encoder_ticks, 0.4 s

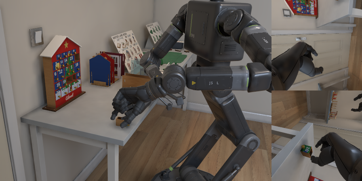R joints 37 9 -88 95 -24 -73 18, 420 61 54, 69 -40 -60, 50 87 0, 20, tips 15 22 124, 15 71 126, 6 43 74, -10 40 66, -22 39 60. L joints 28 72 -38 102 79 -30 -67, 518 376 200, 66 23 -71, -34 94 -1, 28, tips 15 -17 124, 15 -76 125, 6 -44 74, -10 -40 66, -22 -39 59. Torso joints 375. Base. Camera 672 1113 587, -25 -90 -35, -96 26 3
2466,2155,1044,3124,1776,1213,2255,20,15,22,124,15,71,126,6,43,74,-10,40,66,-22,39,60,2368,2862,1615,3210,2950,1710,1284,28,15,-17,124,15,-76,125,6,-44,74,-10,-40,66,-22,-39,59,375,0,0,2048

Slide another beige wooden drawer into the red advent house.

2452,2151,1028,3066,1748,1255,2297,10,15,29,124,15,62,126,6,43,75,-10,40,67,-21,39,60,2368,2862,1615,3209,2950,1710,1283,28,15,-16,124,15,-76,125,6,-44,74,-10,-40,66,-21,-39,59,375,0,0,2048
